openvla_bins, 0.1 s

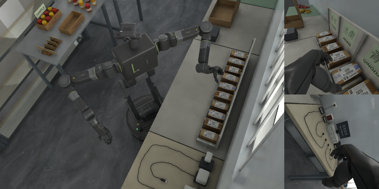R -260 325 1826, 6 91 42, 88 15 -44, 69, tips 15 5 124, 21 89 125, 4 89 125, -12 90 121, -27 91 109. L 598 -131 1989, 52 70 49, -53 72 -46, 76, tips 15 -1 125, 21 -93 126, 4 -92 126, -13 -93 122, -27 -93 108. Base. Camera 1888, -12 -50 -86

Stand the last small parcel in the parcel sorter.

128 128 128 128 128 128 184 128 128 128 128 128 128 128 128 128 128 128 128 128 128 128 120 122 127 124 127 132 255 128 130 127 128 128 128 128 126 127 128 126 127 127 124 126 128 128 128
